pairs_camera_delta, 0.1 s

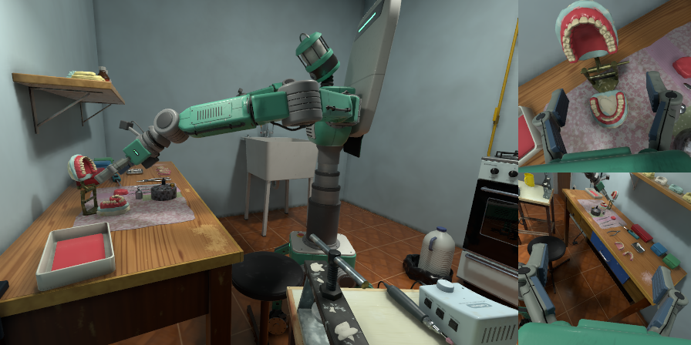R -168 -399 1494, -24 48 -85, -97 -17 18, 116. L -404 6 665, -80 59 5, -8 -20 98, 94. Base. Camera 391, 4 -98 -20

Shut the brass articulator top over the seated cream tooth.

R: position x=+0 y=+0 z=+0 rotation rx=+0.0 ry=+0.0 rz=+0.1 | L: position x=+0 y=-6 z=-5 rotation rx=+0.1 ry=-1.5 rz=+0.1 grip=+1 | base forward=+0 left=+0 turn_left=+0.0
